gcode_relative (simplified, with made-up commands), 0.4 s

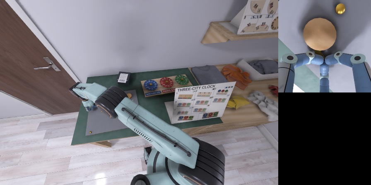R 425 534 14, 0 0 -100, -87 -50 0, 2, tips 0 -11 132, 8 5 132, -5 3 130. Base. Head -7 56. Camera 40 201 734, 56 -7 -83, -13 -99 0

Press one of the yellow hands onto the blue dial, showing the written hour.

G91 G1 X6.4 Y-11.9 Z36.4 A0.3 B0.0 C-2.8 S0.0
M100 (thumb) 0.0 -0.3 1.0
